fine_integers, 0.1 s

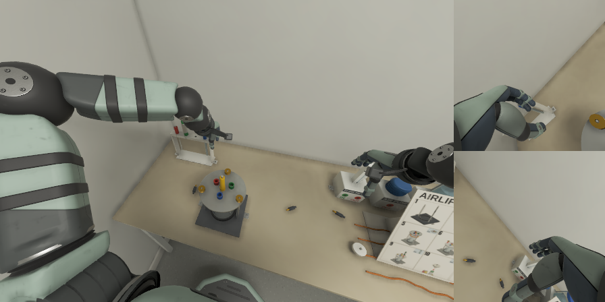R 456 -248 360, 1 0 -100, 100 0 1, 81, tips 13 -10 103, 18 89 104, 3 90 105, -11 90 102. L 535 187 298, -1 1 -100, -100 -9 1, 32, tips 12 -17 105, 20 -62 105, 5 -62 105, -8 -34 55. Base. Camera 132 22 716, 65 19 -73, 28 -96 0
45639,-24770,36031,22173,22188,139,8060,1254,-1036,10329,1775,8900,10427,331,8963,10528,-1055,8991,10217,53497,18734,29804,-23143,21194,200,3222,1246,-1681,10460,1962,-6164,10534,498,-6161,10504,-812,-3358,5538,0,0,0

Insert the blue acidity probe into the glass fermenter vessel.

45519,-24791,36064,22167,22180,145,8060,1251,-1032,10330,1776,8897,10428,329,8961,10529,-1056,8988,10219,57724,21863,29034,-23641,20538,144,3223,1263,-1637,10442,1959,-6170,10532,494,-6168,10501,-814,-3358,5548,18,8,-1
